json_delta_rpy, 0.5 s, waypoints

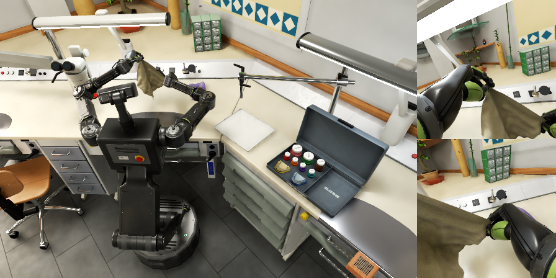R 653 -38 164, 41 59 -69, 87 -49 10, 0, tips 12 61 116, 20 50 124, 5 40 117, -10 43 56, -22 42 51. L 615 86 348, 66 -24 -72, -75 -31 -58, 0, tips 19 -54 119, 31 -56 126, 5 -43 120, -10 -43 56, -22 -42 51. Base. Camera -938 -536 1235, 69 10 -71, 8 -99 -6

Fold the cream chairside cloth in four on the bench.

{"right": {"position": {"x": 23.7, "y": -23.2, "z": 29.5}, "rotation": {"roll": -11.0, "pitch": -0.6, "yaw": 9.0}, "thumb": {"thumb_x": 8.5, "thumb_y": 11.7, "thumb_z": -8.3}, "index": {"index_x": 0.0, "index_y": -14.5, "index_z": -5.9}, "middle": {"middle_x": -0.4, "middle_y": -0.7, "middle_z": -0.7}, "ring": {"ring_x": -0.5, "ring_y": -0.3, "ring_z": -0.4}, "little": {"little_x": 0.4, "little_y": -0.1, "little_z": 0.0}}, "left": {"position": {"x": 37.0, "y": 33.9, "z": -20.0}, "rotation": {"roll": -1.0, "pitch": 4.7, "yaw": -7.9}, "thumb": {"thumb_x": 1.1, "thumb_y": -20.3, "thumb_z": -12.9}, "index": {"index_x": -10.8, "index_y": 18.3, "index_z": -8.6}, "middle": {"middle_x": 0.1, "middle_y": 7.3, "middle_z": -4.8}, "ring": {"ring_x": -0.2, "ring_y": -0.3, "ring_z": -0.2}, "little": {"little_x": 0.6, "little_y": 0.8, "little_z": 0.3}}, "base": {"forward": 0.2, "left": 0.1, "turn_left": 0.0}}
